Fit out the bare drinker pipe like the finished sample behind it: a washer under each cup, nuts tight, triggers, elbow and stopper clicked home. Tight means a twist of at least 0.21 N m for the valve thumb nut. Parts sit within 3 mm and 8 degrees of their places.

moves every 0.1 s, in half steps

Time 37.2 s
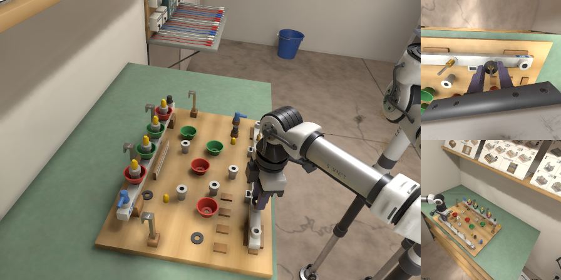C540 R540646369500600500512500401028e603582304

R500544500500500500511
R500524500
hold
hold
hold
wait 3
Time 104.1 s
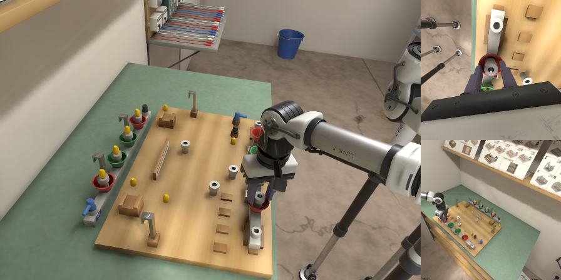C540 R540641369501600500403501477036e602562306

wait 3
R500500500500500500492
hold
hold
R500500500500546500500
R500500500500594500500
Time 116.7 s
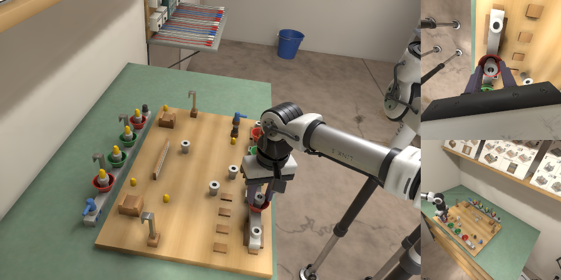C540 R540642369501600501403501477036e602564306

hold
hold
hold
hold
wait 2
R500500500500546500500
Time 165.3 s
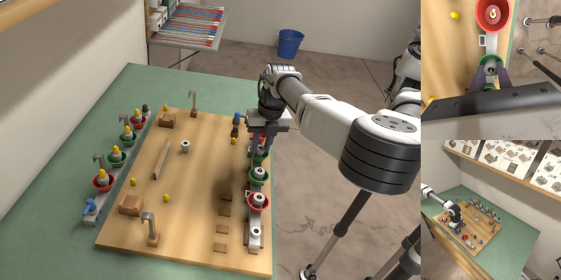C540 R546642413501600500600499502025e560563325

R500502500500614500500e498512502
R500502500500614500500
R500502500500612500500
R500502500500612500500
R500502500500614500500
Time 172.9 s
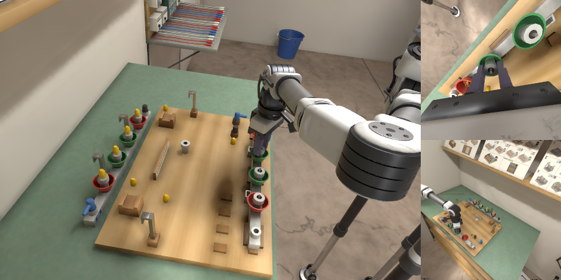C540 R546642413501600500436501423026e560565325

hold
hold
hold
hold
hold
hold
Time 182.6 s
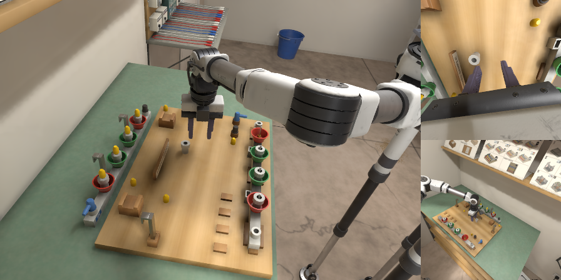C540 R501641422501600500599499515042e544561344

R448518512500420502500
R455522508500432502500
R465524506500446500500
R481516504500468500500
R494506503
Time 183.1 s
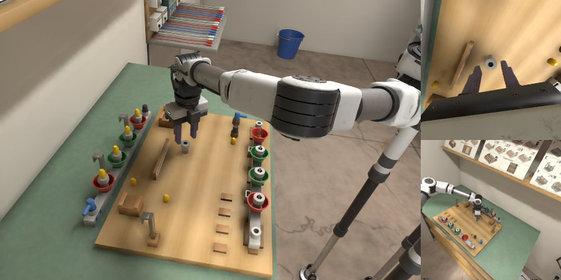C540 R492645424501600500581499559042e540563351

hold
hold
R500508498
R500518498
R502526498
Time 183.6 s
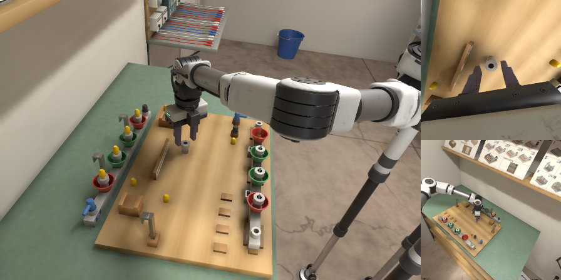C540 R492648424501600500581499559042e540564351

R502528500
R500520500
hold
hold
R500500500500500502476
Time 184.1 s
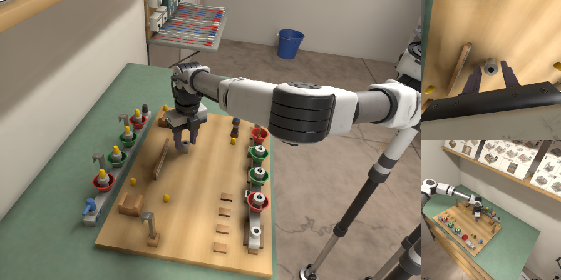C540 R492651424501600500581499559042e539566351

hold
R500500500500500500500
hold
hold
hold
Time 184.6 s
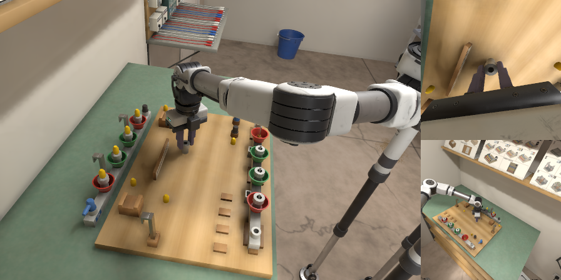C540 R492651424500600500581500558026e539566351

hold
hold
R514468502500488500500
R530438506500472500500
R555430511500448500500
R579440516500426500500
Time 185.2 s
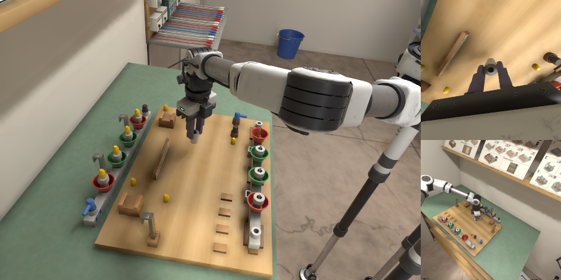C540 R501640425500600500562500579026e542558349

R588454519500416500500e524450487
R592464520500414498500e518476484
R592470520502412498500e513502479
R592472518500412498500e510500485
R591476518500412498500e505506489
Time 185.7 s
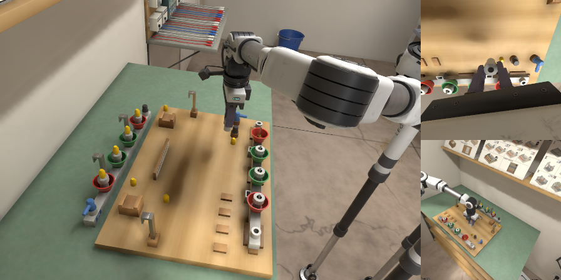C540 R525631430500600500487500599026e547552345

R590476520500412498500e504496497
R590480520500412500500e498504500
R589484517500416500500e495504505
R575496516500430498500
R553508511500448498500
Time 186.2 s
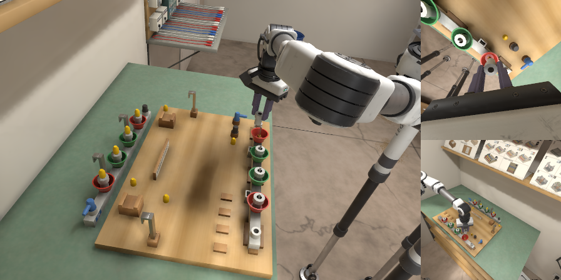C540 R547627434500600499425501566026e547551345

R527510507500472498500
R510504503
hold
R500500500500500500500
R498502500
R500516500
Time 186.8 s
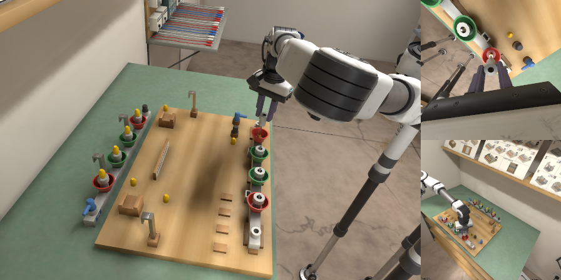C540 R549629435501600499420501560026e546550347

R500534500
R500546500
R500548500
R500542500
R500532500502508502500
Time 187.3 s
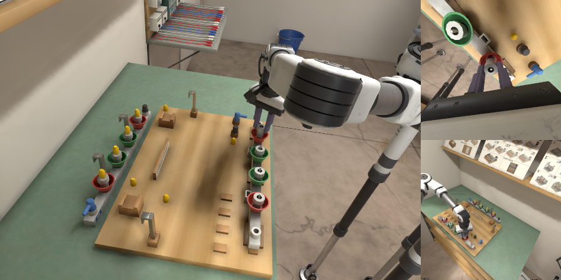C540 R549640435501600499420501560026e543555348

R500518500500546502500
R500506500500588500500
R500504500500608498500
R500504500500612500500e499516496
R500504500500614500500
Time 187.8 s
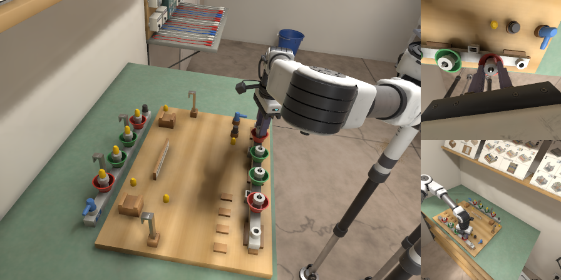C540 R549641435500600500490500600026e543558348

R500504498498616500500
R500504498498614500500
R500504498500614500500e499518496
R500504500498614500500
R500504500498614500500
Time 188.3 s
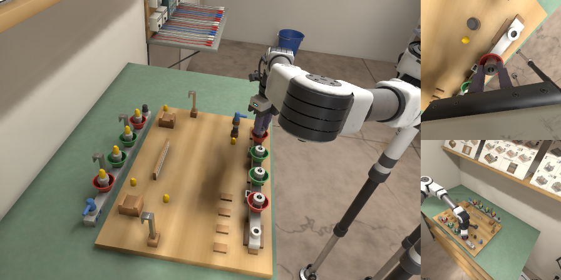C540 R549641435500600500581500558026e542561347

R500504500498614500500
R500504498500614500500
R500504498500616500500e501516496
R500504498498616500500
R500504500498614500500
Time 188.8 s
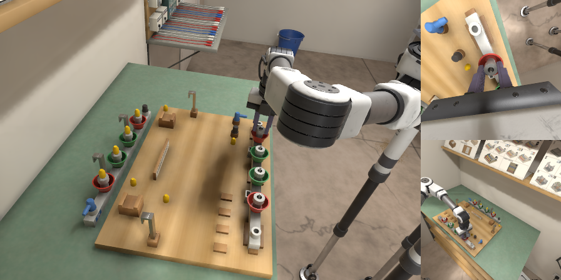C540 R549641435500600500591500459026e542563347

R500504500498614500500
R500504498498614500500
R500504498500614500500
R500504498498614498500e499516496
R500504498498614500500
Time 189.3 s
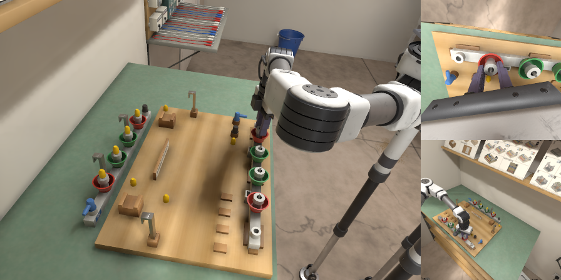C540 R549641435500600500511500401026e542565346

R500504498498614500500
R500504498498616500500
R500504498498616500500
R500504498498606500510
R500504498498568500500
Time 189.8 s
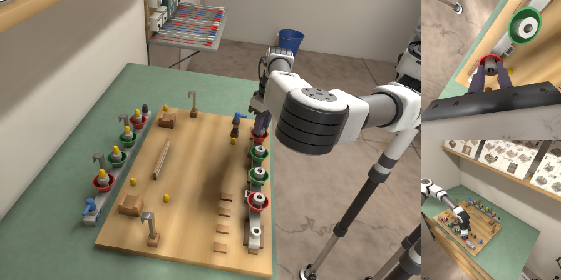C540 R549641435500600500423501436026e542566346

hold
hold
hold
R500500500
R500498500500494500500
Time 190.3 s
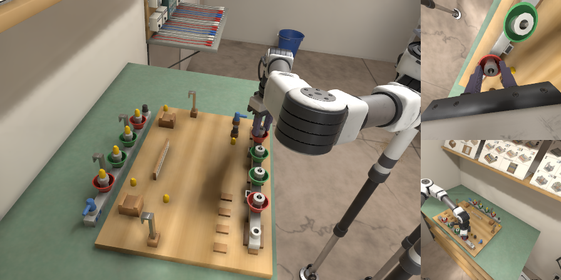C540 R549642435501600500420500439036e542566346

R500500500500454500500
R500500500500412500500
R500500500500392500500e500502500
R500500500500388500500
R500500500500386500500
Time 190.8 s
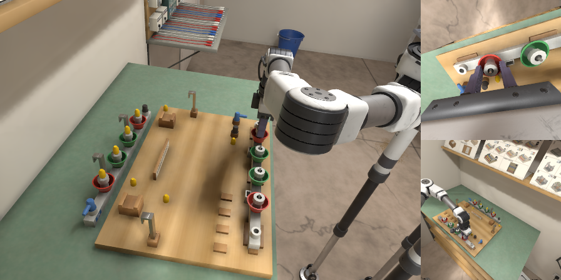C540 R549642435501600500491500400036e542566346

R498498500500386500500
R500500500500386500500
R500500500500386500500
R500500500502386500500
R500500500502386500500
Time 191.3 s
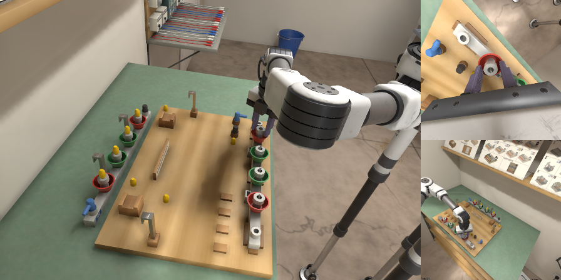C540 R549642435501600500582499443036e542564346

R500500500500388500500
R500500500500388500500
R500500500500386500500
R500498500500386500500e500498502
R500498500500386500500
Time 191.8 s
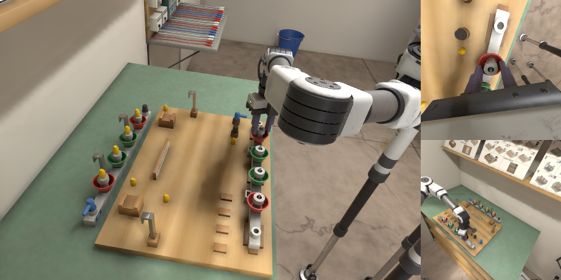C540 R549641435501600500591499542036e542562347

R500500500500386500500
R500500500500388500500
R500500502500388502500
R500500500500386502500
R500500500500386500500
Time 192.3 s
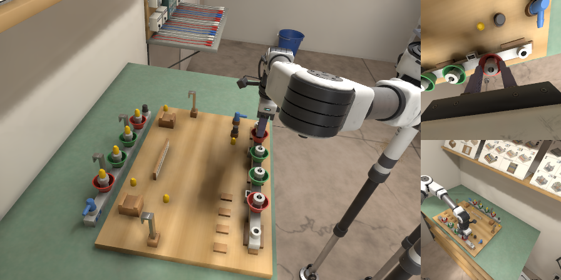C540 R549641435500600499509500600036e542559348

R500500500500386500500
R500500500500388500500
R500500500502388500500
R500500500500394500500
R500500500500432500500
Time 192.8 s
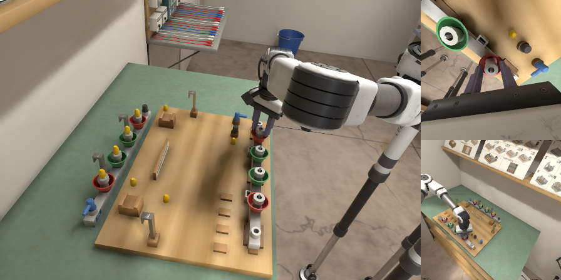C540 R549641435501600499422501563036e543556348

R500500500500474500500
hold
R500500500500500500482
hold
hold
hold
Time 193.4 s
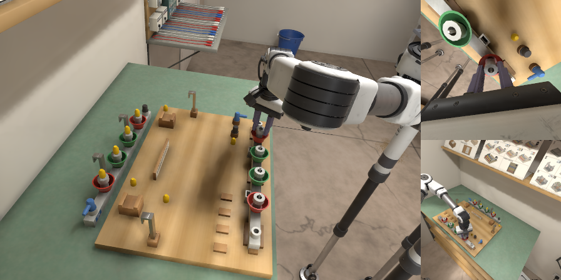C540 R549641435501600500419501559027e543556348

hold
hold
R500500500500502500491
hold
hold
R500500500500546500500
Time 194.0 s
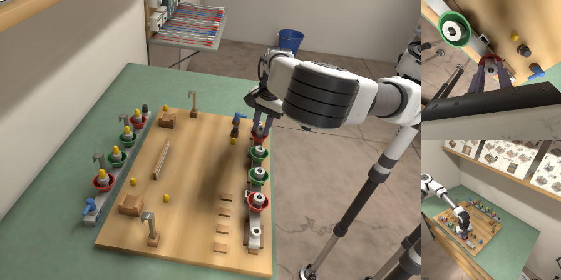C540 R549641435501600500420501560026e543556348

R500500500500592500500e499514496
R502500500500612500500
R502500500500612500500
R500500500500612500500
R500500500500614500500
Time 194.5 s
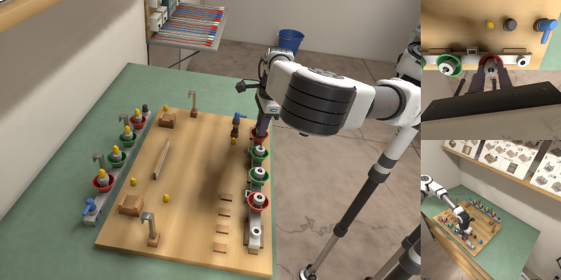C540 R549641435500600500501500600026e543559348

R500500500498614500500e497518496
R500500498498614500500
R500500498500614498500
R500500498500614500500
R500500498500612500500
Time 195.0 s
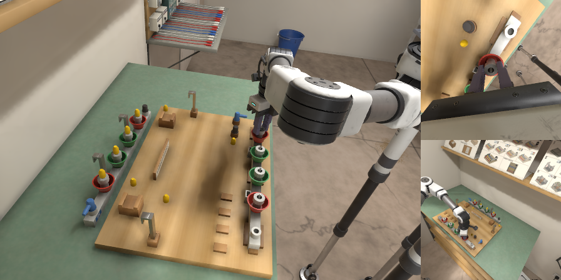C540 R549642435500600500587500549026e542562347

R500500498498612500500
R500500498498614500500
R500500498498614500500
R500500498498614500500
R500500498498614500500e498512498
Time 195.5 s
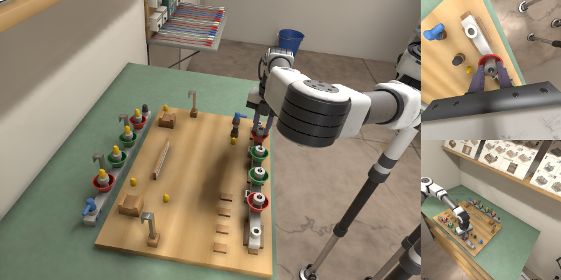C540 R549642435500600500586500449026e542563347

R500500498498612500500
R500500498500612500500
R500500500500614500500
R500500500498614500500
R500500500498614500500
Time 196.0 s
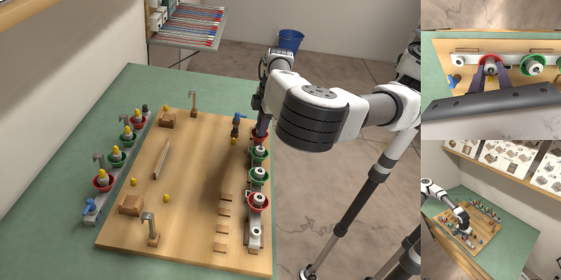C540 R549642435500600500500500400025e542565346

R500500498500614500500
R500500498500614500500e501514496
R500500498498606500511
R500500500498566500500
R500500500500526500500
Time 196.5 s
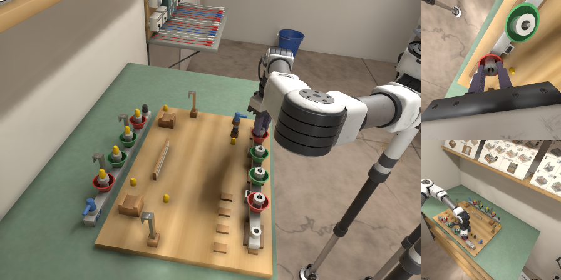C540 R549642435500600500421500439025e542567346

hold
hold
hold
R500500500498492500500
R500500500500452500500
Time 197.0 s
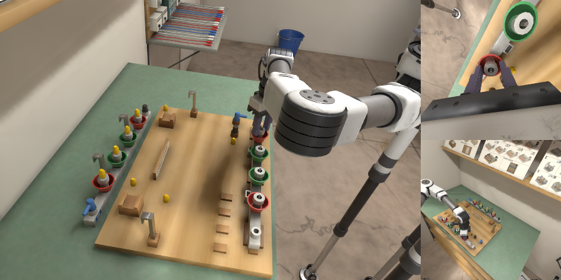C540 R549642435500600500421500439036e542567346

R500500500500410500500
R500500500500390500500
R500500500500388500500
R500500500502388500500
R500500500502386500500
